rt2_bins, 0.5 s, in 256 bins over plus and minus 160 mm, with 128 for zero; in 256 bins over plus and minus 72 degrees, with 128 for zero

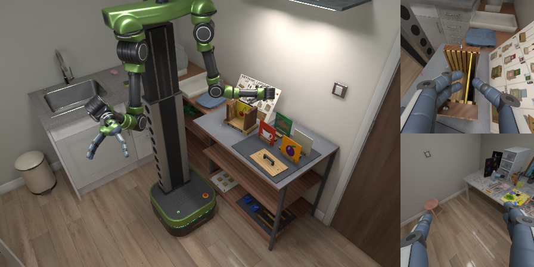R 472 -557 560, 71 -50 -50, -57 -82 0, 126, tips 0 -75 146, 12 74 147, -12 74 147. L 166 552 227, -74 -21 -64, -22 97 -7, 17, tips 0 18 145, 12 -16 147, -12 -16 146. Base. Camera 1389 -717 1331, -65 43 -63, 58 81 -4

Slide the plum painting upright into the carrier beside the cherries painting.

0 128 128 128 128 128 128 0 128 128 128 128 128 128 128 128 128 188 129 129 129 118 121 220 128 128 128 128 128 128 128 128 128 128 128 128
